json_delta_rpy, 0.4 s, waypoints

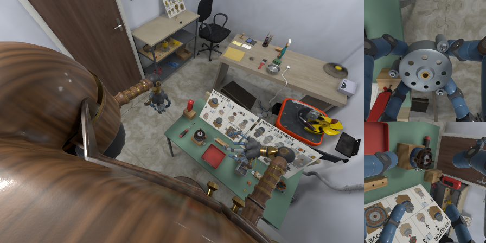R 502 -87 296, -2 79 -62, 70 45 56, 116, tips 0 -68 179, 67 0 179, 0 68 179, -67 0 179. L 544 510 243, 0 -1 -100, -57 82 0, 75, tips 0 49 177, 48 -1 178, -1 -46 178, -46 6 176. Base. Camera 92 37 1138, 41 25 -88, 51 -86 0

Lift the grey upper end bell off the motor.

{"right": {"position": {"x": 0.0, "y": -0.2, "z": 0.0}, "grip": 0.60, "thumb": {"thumb_x": 0.0, "thumb_y": 0.2, "thumb_z": 0.0}, "index": {"index_x": 0.2, "index_y": 0.0, "index_z": 0.4}, "middle": {"middle_x": 0.2, "middle_y": -0.2, "middle_z": 0.5}, "ring": {"ring_x": -0.2, "ring_y": 0.0, "ring_z": 0.4}}, "left": {"position": {"x": 0.0, "y": 45.5, "z": 4.4}, "rotation": {"roll": 0.2, "pitch": 0.0, "yaw": 0.1}, "grip": 0.31, "thumb": {"thumb_x": 0.0, "thumb_y": -13.2, "thumb_z": -4.2}, "index": {"index_x": -30.0, "index_y": 3.0, "index_z": -12.0}, "middle": {"middle_x": 2.0, "middle_y": 27.0, "middle_z": -11.0}, "ring": {"ring_x": 19.0, "ring_y": -9.0, "ring_z": -7.0}}}
